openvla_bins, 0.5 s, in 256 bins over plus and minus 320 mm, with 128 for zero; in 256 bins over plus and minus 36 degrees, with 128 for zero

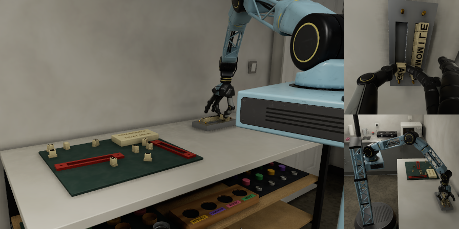R 285 -5 1559, -5 97 25, -62 -23 75, 18, tips 0 -22 176, 30 100 174, 0 19 178, -30 100 173. Base. Camera 395, 2 -98 -21

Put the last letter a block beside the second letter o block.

128 129 128 128 128 128 5 128 128 128 128 128 128 128 128 128 128 128 128 128 128 128
